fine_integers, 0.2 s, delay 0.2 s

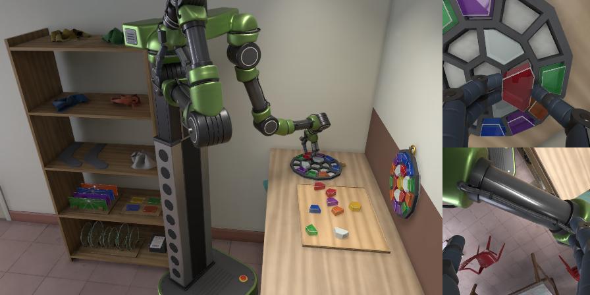R 232 -344 1566, 0 0 -100, 100 0 0, 126, tips 0 -75 146, 12 74 147, -12 74 147. L 247 653 873, 1 0 -100, -92 38 -1, 33, tips 0 26 145, 12 -24 147, -12 -24 147. Base. Camera 981 -1061 1855, -56 69 -46, 78 62 -2
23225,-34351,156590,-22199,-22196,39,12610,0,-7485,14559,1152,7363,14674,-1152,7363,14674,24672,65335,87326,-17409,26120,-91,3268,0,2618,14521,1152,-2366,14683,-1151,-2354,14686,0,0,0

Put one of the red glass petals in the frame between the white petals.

23210,-34360,156590,-22201,-22199,38,12610,0,-7483,14560,1151,7360,14675,-1152,7360,14675,24091,66073,86693,-18758,25180,-87,1803,0,1635,14263,1152,-1564,14475,-1152,-1543,14485,-2,-3,2
